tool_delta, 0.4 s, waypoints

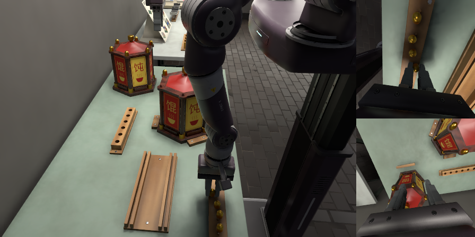R -78 320 1084, -1 100 1, -9 1 -100, 49. L 107 613 481, 0 100 0, -100 0 8, 17. Base. Camera 646, 1 59 81, 100 -1 0

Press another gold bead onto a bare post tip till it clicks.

R500499500 L413504382500500519483 B500500500
